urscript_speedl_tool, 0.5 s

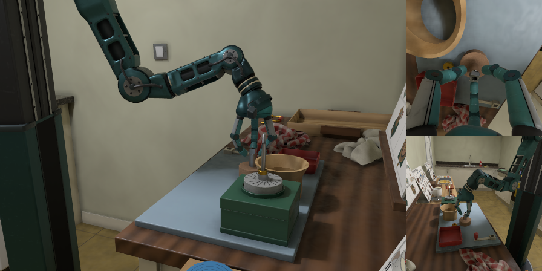R 129 288 894, 0 100 0, -75 0 66, 34, tips 0 -25 152, 22 13 152, -22 13 153. Base. Camera 380, 0 27 96, 100 2 0

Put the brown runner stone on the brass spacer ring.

speedl(in_tool([0.000, 0.000, 0.036, 0.00, 0.00, 0.00]), a=5)
rq_move(196)
set_thumb([0.000, 0.000, 0.000])
set_index([0.000, 0.000, 0.000])
set_middle([0.000, 0.000, 0.000])
set_base([0.000, 0.000, 0.000])
